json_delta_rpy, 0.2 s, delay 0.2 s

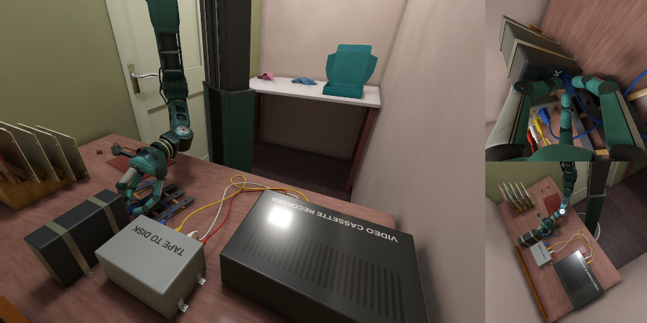R 309 281 55, 64 42 -64, -53 -37 -77, 21, tips 0 -16 150, 17 10 152, -17 10 152. Base. Camera 280 776 438, -45 -73 -52, -86 52 1

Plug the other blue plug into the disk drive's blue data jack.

{"arm": {"position": {"x": -1.2, "y": -0.5, "z": 0.9}, "rotation": {"roll": 0.0, "pitch": 0.3, "yaw": 0.1}, "grip": 0.22, "thumb": {"thumb_x": 0.0, "thumb_y": -2.5, "thumb_z": 1.1}, "middle": {"middle_x": 1.2, "middle_y": 0.2, "middle_z": -0.7}}}
